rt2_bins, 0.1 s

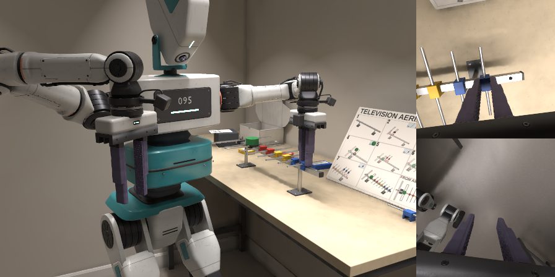R 400 -300 180, 0 0 -100, 35 -94 0, 46. L 325 352 117, 1 0 -100, 98 -22 1, 19. Base. Camera 1090 -610 452, -79 58 -21, 60 80 -1

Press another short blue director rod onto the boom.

0 128 128 128 128 128 128 164 128 128 126 128 128 128 255 128 128 128
